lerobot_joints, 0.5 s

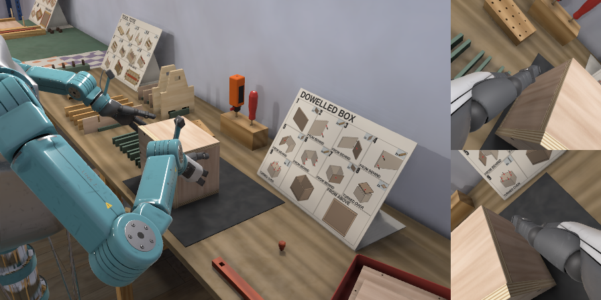R joints 24 51 -42 124 43 -51 127, 437 -117 146, 18 92 -34, 65 -38 -66, 23, tips 69 88 87, 31 121 115, 6 130 121. L joints 39 55 -60 123 39 -45 139, 441 105 148, 19 -92 -34, -65 -38 66, 23, tips 68 -88 87, 31 -121 115, 6 -130 121. Torso joints 399. Base. Camera -70 -1002 739, 52 70 -48, 81 -59 1
{"right_j1.pos": 23.8, "right_j2.pos": 51.4, "right_j3.pos": -41.7, "right_j4.pos": 124.0, "right_j5.pos": 43.5, "right_j6.pos": -50.6, "right_j7.pos": 126.8, "right_grip.pos": 24, "right_thumb_x.pos": 68.6, "right_thumb_y.pos": 87.6, "right_thumb_z.pos": 86.7, "right_index_x.pos": 30.5, "right_index_y.pos": 121.4, "right_index_z.pos": 114.8, "right_middle_x.pos": 5.5, "right_middle_y.pos": 130.4, "right_middle_z.pos": 121.0, "left_j1.pos": 38.6, "left_j2.pos": 55.5, "left_j3.pos": -59.9, "left_j4.pos": 123.4, "left_j5.pos": 39.4, "left_j6.pos": -45.0, "left_j7.pos": 139.1, "left_grip.pos": 24, "left_thumb_x.pos": 68.4, "left_thumb_y.pos": -87.9, "left_thumb_z.pos": 87.0, "left_index_x.pos": 30.7, "left_index_y.pos": -121.4, "left_index_z.pos": 114.6, "left_middle_x.pos": 5.7, "left_middle_y.pos": -129.8, "left_middle_z.pos": 121.0, "t1.pos": 398.9, "forward.pos": 0.0, "left.pos": 0.0, "turn_left.pos": 0.0}

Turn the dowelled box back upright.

{"right_j1.pos": 40.2, "right_j2.pos": 45.0, "right_j3.pos": -43.2, "right_j4.pos": 110.4, "right_j5.pos": 68.5, "right_j6.pos": -70.5, "right_j7.pos": 124.2, "right_grip.pos": 24, "right_thumb_x.pos": 68.5, "right_thumb_y.pos": 87.5, "right_thumb_z.pos": 86.8, "right_index_x.pos": 31.2, "right_index_y.pos": 120.9, "right_index_z.pos": 114.7, "right_middle_x.pos": 5.5, "right_middle_y.pos": 129.6, "right_middle_z.pos": 120.9, "left_j1.pos": 52.9, "left_j2.pos": 49.1, "left_j3.pos": -60.5, "left_j4.pos": 109.6, "left_j5.pos": 72.0, "left_j6.pos": -61.0, "left_j7.pos": 129.6, "left_grip.pos": 24, "left_thumb_x.pos": 68.4, "left_thumb_y.pos": -87.9, "left_thumb_z.pos": 87.0, "left_index_x.pos": 30.9, "left_index_y.pos": -121.9, "left_index_z.pos": 114.9, "left_middle_x.pos": 5.7, "left_middle_y.pos": -129.7, "left_middle_z.pos": 121.7, "t1.pos": 398.9, "forward.pos": 0.2, "left.pos": 0.1, "turn_left.pos": 0.0}
